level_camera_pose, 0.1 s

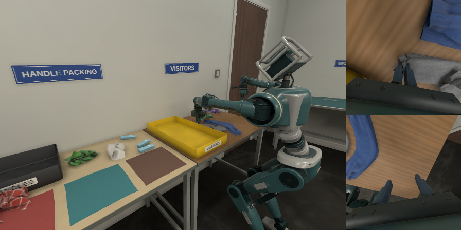R 612 335 1375, -1 100 0, 37 0 93, 61. L 212 492 1284, 4 100 -1, 90 -4 -44, 7. Base. Camera 1287, -1 30 95, 100 2 0
R653584594499600500537500593061 L553623571504600499590496456007 B500500500

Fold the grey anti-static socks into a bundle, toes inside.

L554624571504600499590496456004
